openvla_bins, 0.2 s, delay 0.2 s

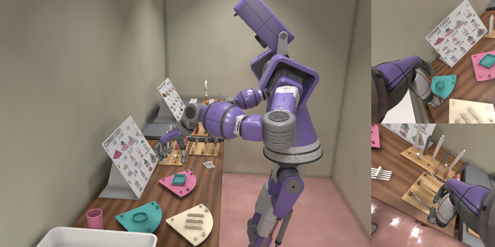R 193 93 1939, 18 96 20, -97 15 19, 6, tips 17 31 106, 18 60 107, 6 43 74, -10 40 66. L -51 131 1218, 1 95 33, 92 12 -36, 70, tips 15 -4 124, 24 -89 125, 7 -89 125, -10 -40 66. Base. Camera 1566, -1 -95 -32

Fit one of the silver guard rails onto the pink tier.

128 132 129 128 127 128 20 128 128 128 128 128 128 128 128 128 128 128 128 128 128 128 128 128 128 187 128 128 128 128 128 128 128 128 128 128 128 128 128 128 128
